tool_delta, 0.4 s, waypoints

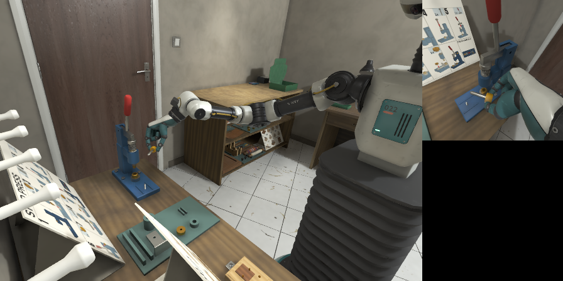R -195 402 762, -11 88 -47, -97 1 23, 8, tips 15 30 124, 15 61 125, 7 45 62, -10 43 56, -22 42 51. Base. Camera 559, 3 42 90, 100 -7 0

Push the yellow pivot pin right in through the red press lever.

R481543453482499532492t502520493i504482493m500500500r500500500l500500500 B500500500
